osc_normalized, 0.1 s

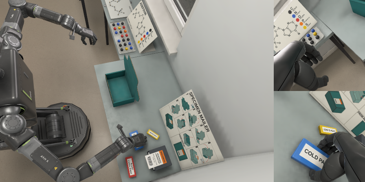R 580 -376 15, 0 0 -100, 99 10 0, 55, tips 15 13 124, 21 83 125, 4 84 125, -13 82 122, -27 82 109. L 440 362 140, 1 1 -100, -99 14 -1, 40, tips 15 -20 124, 21 -74 125, 4 -75 125, -13 -75 121, -27 -77 109. Base. Camera 410 -531 1200, 21 37 -90, 95 -30 10

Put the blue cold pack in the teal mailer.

[0.000, 0.000, 0.000, 0.000, 0.000, 0.000, 0.19, 0.000, 0.000, 0.000, 0.000, 0.000, 0.000, 0.000, 0.000, 0.000, 0.006, -0.004, -0.006, 0.000, 0.000, 0.000, 0.000, 0.000, 0.000, 0.000, 0.000, 0.000, 0.17, 0.000, 0.000, 0.000, 0.000, 0.000, 0.000, 0.000, 0.000, 0.000, 0.000, 0.000, 0.000, 0.000, 0.000, 0.000, 0.000, 0.000, 0.000]
